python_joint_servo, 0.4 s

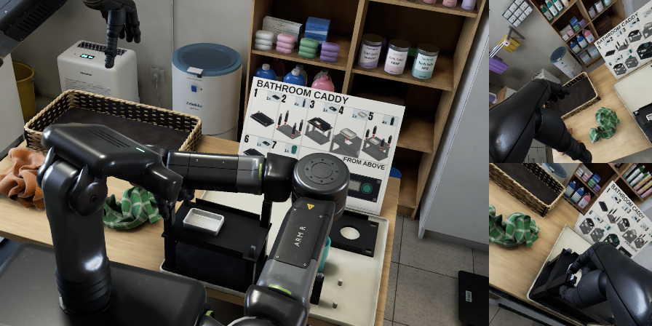R joints 103 11 -92 108 63 -94 101, 434 46 193, 2 0 -100, 100 -8 2, 8, tips 15 31 124, 15 62 126, 7 45 63, -10 43 56, -22 42 51. L joints 129 28 -74 73 86 -105 45, 490 154 524, 0 0 -100, -100 0 0, 96, tips 15 12 123, 21 -106 124, 4 -106 125, -13 -107 122, -28 -104 102. Torso joints 307. Base. Camera -421 -273 996, 79 15 -59, 23 -97 6
right.servo_j([1.804, 0.187, -1.609, 1.884, 1.105, -1.640, 1.770])
right.gripper.move(0.008)
right.move_thumb(0.015, 0.031, 0.124)
right.move_index(0.015, 0.062, 0.126)
right.move_middle(0.007, 0.045, 0.063)
right.move_ring(-0.010, 0.043, 0.056)
right.move_little(-0.022, 0.042, 0.051)
left.servo_j([2.257, 0.486, -1.296, 1.272, 1.493, -1.837, 0.779])
left.gripper.move(0.096)
left.move_thumb(0.015, 0.012, 0.123)
left.move_index(0.021, -0.106, 0.124)
left.move_middle(0.004, -0.106, 0.125)
left.move_ring(-0.013, -0.107, 0.122)
left.move_little(-0.028, -0.104, 0.102)
torso.move(0.307)
base.move(0.000, 0.000, 0.000)

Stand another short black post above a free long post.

right.servo_j([1.845, 0.219, -1.559, 1.890, 1.156, -1.668, 1.727])
right.gripper.move(0.020)
right.move_thumb(0.015, 0.022, 0.124)
right.move_index(0.015, 0.072, 0.125)
right.move_middle(0.007, 0.043, 0.067)
right.move_ring(-0.010, 0.041, 0.060)
right.move_little(-0.022, 0.041, 0.054)
left.servo_j([2.257, 0.486, -1.296, 1.273, 1.493, -1.837, 0.780])
